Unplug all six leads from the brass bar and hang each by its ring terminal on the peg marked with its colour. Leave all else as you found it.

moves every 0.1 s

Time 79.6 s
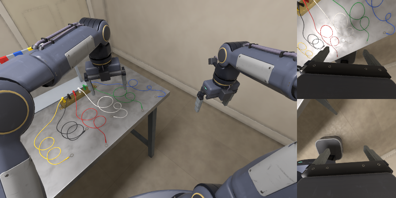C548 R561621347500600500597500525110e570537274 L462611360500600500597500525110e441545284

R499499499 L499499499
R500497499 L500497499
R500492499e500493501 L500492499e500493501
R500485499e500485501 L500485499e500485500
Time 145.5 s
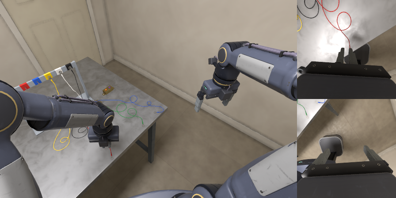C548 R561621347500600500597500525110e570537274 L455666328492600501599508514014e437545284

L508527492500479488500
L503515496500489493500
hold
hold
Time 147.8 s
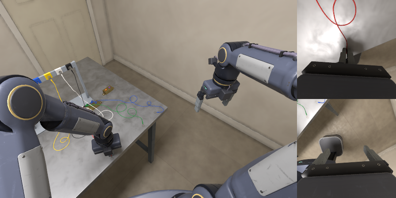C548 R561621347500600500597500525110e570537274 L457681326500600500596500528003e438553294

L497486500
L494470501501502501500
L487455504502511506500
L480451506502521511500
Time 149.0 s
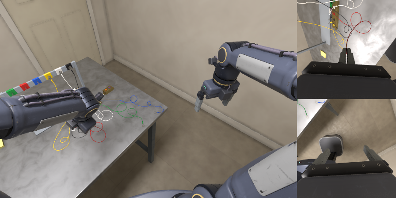C548 R561621347500600500597500525110e570537274 L426638339455586523565550442003e431538268

L457474518494530527500
L457475518493530527500
L457478518491528527500
L456479519490527529500
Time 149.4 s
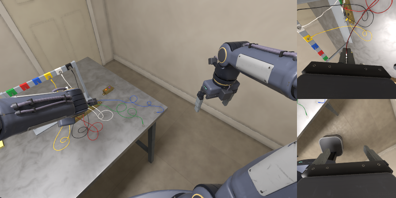C548 R561621347500600500597500525110e570537274 L408628347438568538513557419003e429538266

L457482520489526529500
L457484521488525529500
L456486522486525530500
L457489523486523530500
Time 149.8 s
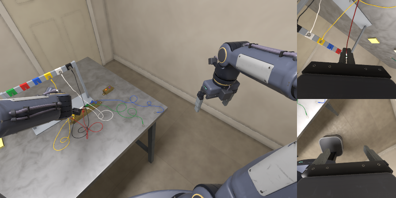C548 R561621347500600500597500525110e570537274 L390621356430548552462537415003e427539268

L466495519488519525500
L476499515491514519500
L488501508495507511500
hold
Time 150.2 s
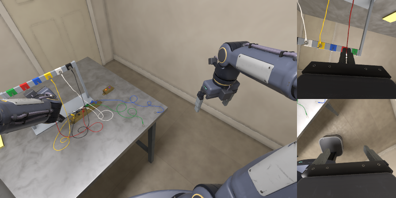C548 R561621347500600500597500525110e570537274 L380620363429536561439511422003e426541273

hold
hold
hold
hold
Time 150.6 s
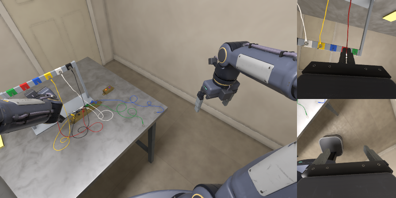C548 R561621347500600500597500525110e570537274 L380620363429536561439511422003e426542274

hold
hold
hold
L497500502
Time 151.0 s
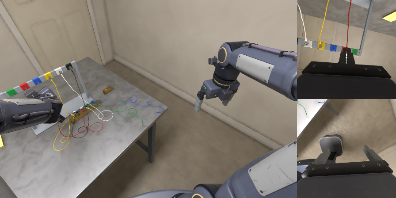C548 R561621347500600500597500525110e570537274 L380620363429536561439511422003e426542274

L494501505
L491502507
L491502508500501500500
L490502509
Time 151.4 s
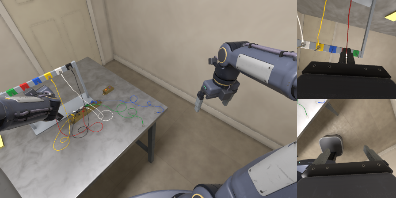C548 R561621347500600500597500525110e570537274 L376621366429536561438511422003e426543276

L489503510
L489503510
L489503509
L493501505
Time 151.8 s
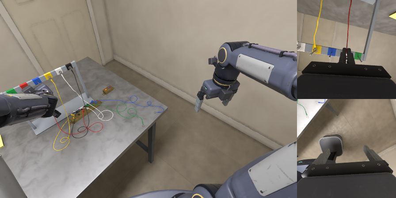C548 R561621347500600500597500525110e570537274 L372622371429536561438511422003e425546280

hold
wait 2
L500499499500500500511
hold
hold
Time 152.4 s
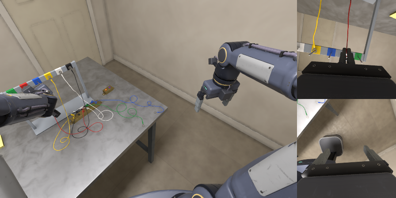C548 R561621347500600500597500525110e570537274 L372622371429536561438511422003e424546281

L500500499
hold
hold
L500499499
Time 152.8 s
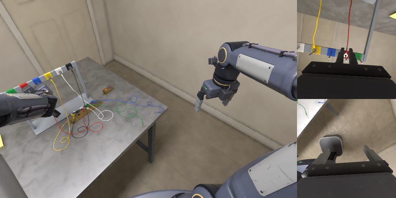C548 R561621347500600500597500525110e570537274 L372623371429536561438511422014e424546281

hold
hold
hold
hold
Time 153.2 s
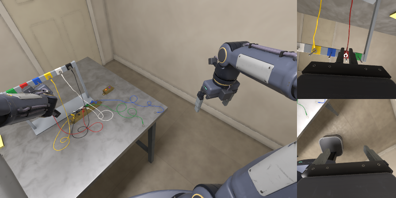C548 R561621347500600500597500525110e570537274 L372623371429536561438511422014e424546281

L512497490
L526495481501499499500
L542496477502496494500
L553500478504492488500
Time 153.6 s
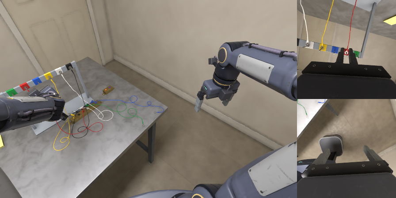C548 R561621347500600500597500525110e570537274 L384621364429538560441516420014e427543276

L559505482506488481500
L561509487507485477500
L560512492507482475500
L560514495507480475500
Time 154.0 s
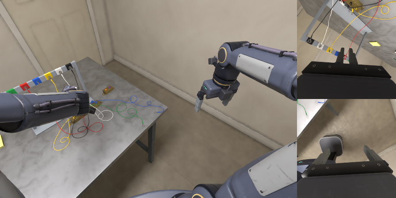C548 R561621347500600500597500525110e570537274 L408625359432555549468538413014e433540274

L558516498507479475500
L559518500506478474500
L558520502505477475500
L556521503505476476500
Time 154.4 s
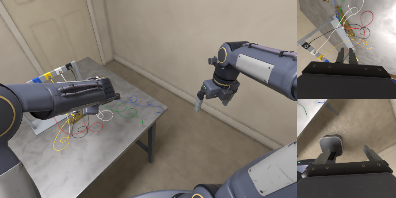C548 R561621347500600500597500525110e570537274 L432633360442574534513549414014e439543281

L555521504504475477500
L555522505504474477500
L554523506503473478500
L553525507503473479500
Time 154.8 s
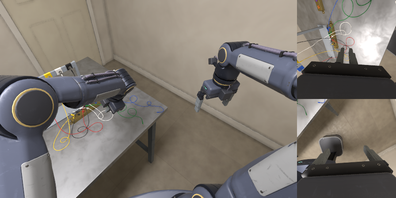C548 R561621347500600500597500525110e570537274 L455643362458589518558542430014e447550290

L552526507502472480500
L552528508501471481500
L551530509501470481500
L549532509501470482500
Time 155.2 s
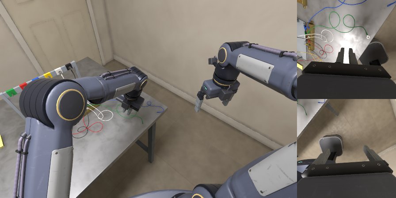C548 R561621347500600500597500525110e570537274 L476655366478597506590523462014e454560301

L546535509501469483500
L542537509500468484500
L529533507500473486500
L517527504500480489500
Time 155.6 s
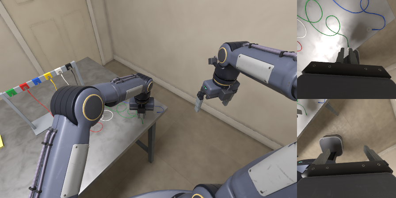C548 R561621347500600500597500525110e570537273 L492669369497600500600503502014e459572308

L505515501500489494500
hold
hold
hold
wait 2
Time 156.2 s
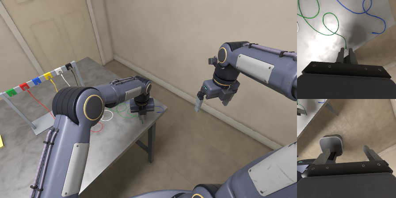C548 R561621347500600500597500525110e570537274 L492671370500600500600500508014e458574310

L498499499
hold
hold
hold
L498508498500492500500
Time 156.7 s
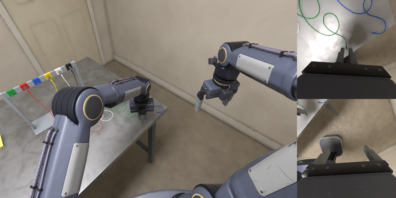C548 R561621347500600500597500525110e570537274 L492672370500600500600500509014e458574310

L498517497500486500500
L498519497500489500500
L500515498
L499510499
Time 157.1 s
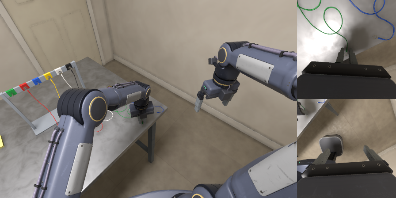C548 R561621347500600500597500525110e570537274 L492679369500600500598500522014e460577311

L499508499
hold
hold
hold
L500499499500499500486
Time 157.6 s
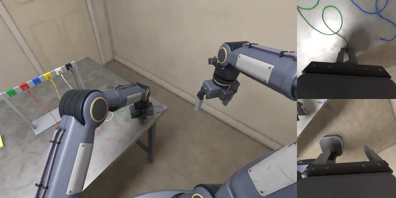C548 R561621347500600500597500525110e570537274 L492680369500600500598500522014e460578312

hold
hold
hold
hold
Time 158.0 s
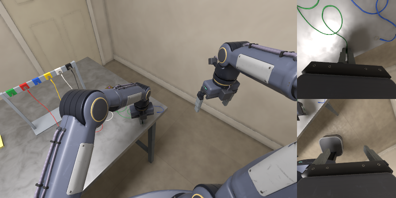C548 R561621347500600500597500525110e570537274 L492680369500600500597500522004e460578312

hold
hold
hold
L496484498501501500500
L490468497501503501500
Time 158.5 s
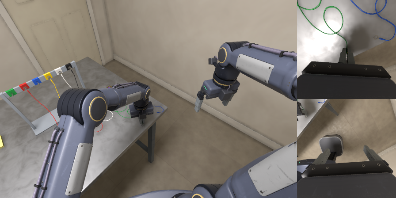C548 R561621347500600500597500525110e570537273 L491677369500600501598500522004e460577311

L479454494502511506500
L467451491502520511500
L457451489502526514500
L450456488501527516500
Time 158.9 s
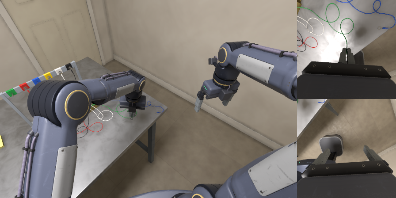C548 R561621347500600500597500525110e570537274 L477658366486599506599514494004e455563303

L446461487500528518500e481471476
L445465488500528518500
L445469488499527519500
L443471488498527520500
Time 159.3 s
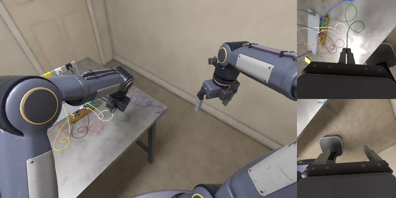C548 R561621347500600500597500525110e570537274 L455644361465592515582538457004e447551293

L441472487497527521500
L441474488496526521500
L442476488495526522500
L440477488494526523500
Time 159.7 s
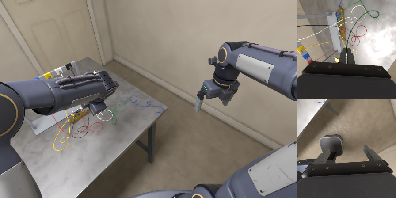C548 R561621347500600500597500525110e570537274 L431634357447580527545554429004e439544281

L441479489494525523500
L440480490493524523500
L439481490491523524500
L440482491490522524500
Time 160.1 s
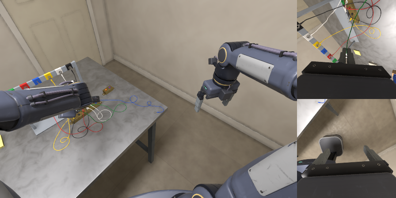C548 R561621347500600500597500525110e570537274 L406626353434564539500552415004e432539272

L439484492490523525500
L441485494489522526500
L439487496488522528500
L443490499487521527500
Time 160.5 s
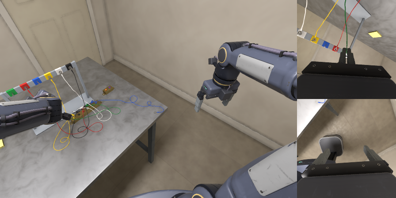C548 R561621347500600500597500525110e570537274 L381620352428546552457529415004e426538266

L454495503488518524500
L470499506491513518500
L486500505495507511500
L495499502
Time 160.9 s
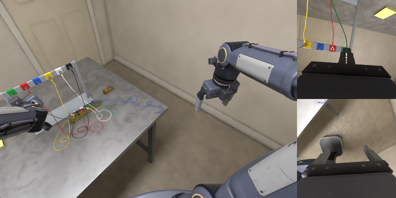C548 R561621347500600500597500525110e570537274 L370620354428536559439508421004e423540268

hold
hold
hold
hold
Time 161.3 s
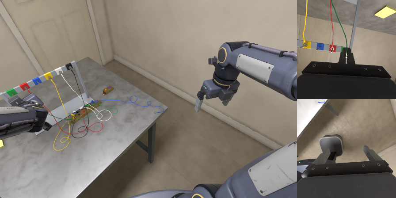C548 R561621347500600500597500525110e570537274 L370620354428536559439508421004e423540268

L501499499
L502499499
hold
hold
hold
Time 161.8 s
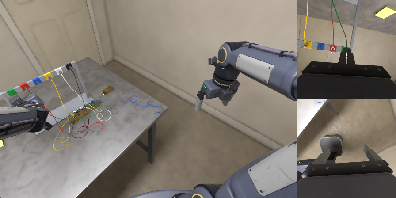C548 R561621347500600500597500525110e570537274 L371620354428536559439508421004e423540268

L497500502
L493501505
L491502508
L491502508
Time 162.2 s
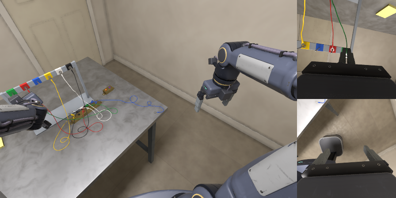C548 R561621347500600500597500525110e570537274 L368621357428536559439508421004e423541270

L491503508
L490503509
L489503510
L490503510
